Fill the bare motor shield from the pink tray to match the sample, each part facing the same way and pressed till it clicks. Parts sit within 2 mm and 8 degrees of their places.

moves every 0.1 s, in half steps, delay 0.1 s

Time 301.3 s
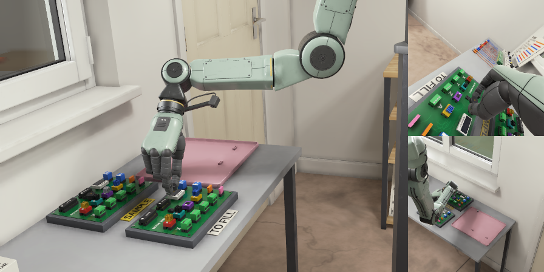C519 R469628524499600498469497405007t519537648i521572650m509554576r487551567e558561548

R497526486498490500500
R500522496
R500514500
R500508500
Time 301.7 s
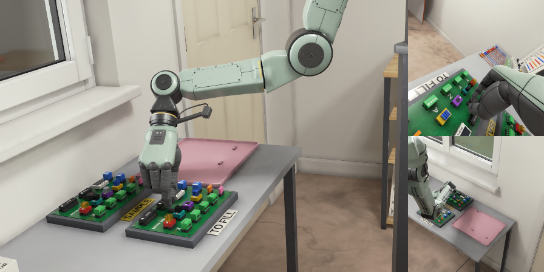C519 R469633521499600497476497403007t519537648i521572650m509554576r487551567e555560548

R500504500
hold
hold
R500502502
R502506502502500498500
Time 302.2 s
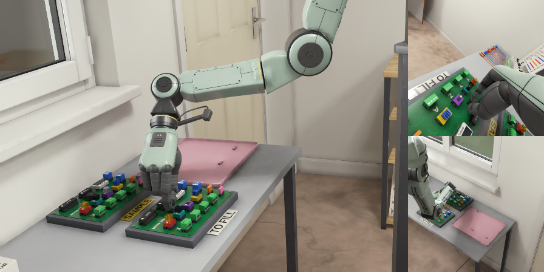C519 R469634521499600497476496403007t519537648i521572650m509554576r487551567e555560548

hold
R500504500
R500506500
R500508500
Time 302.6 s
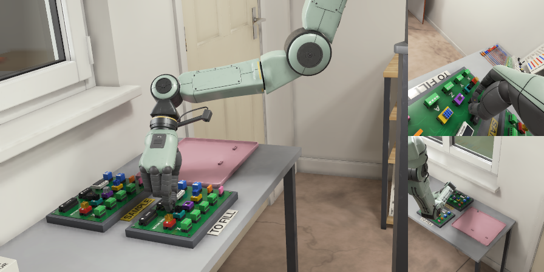C519 R469635521500600498476498403007t519537648i521572650m509554576r487551567e555560548

R502508500
R502510500
R502510500
R502510500
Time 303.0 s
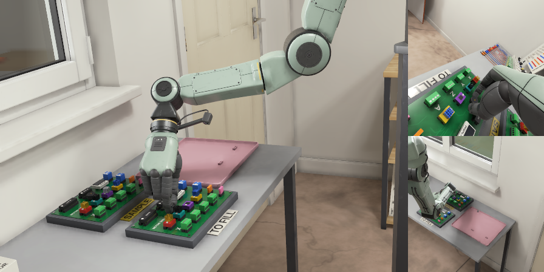C519 R469637521500600497476497403007t519537648i521572650m509554576r487551567e554560548

R502510500
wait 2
R502506500t501506499i501494499
R500502500t499500500i500500501
R500500500t500499500i500501500
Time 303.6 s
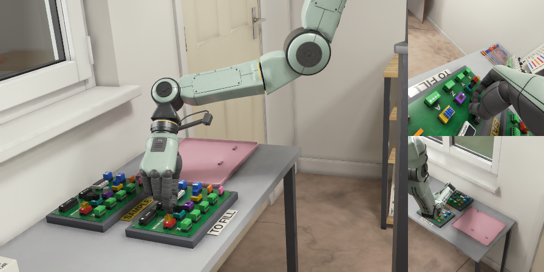C519 R469637521500600497476497403007t519537649i521573651m509554576r487551567e554560548

R500498500
R500490504500502500500t500499500i500500499
R497480512500508500500t500499500i500501500
R492470540502524498500t500496500i499503500
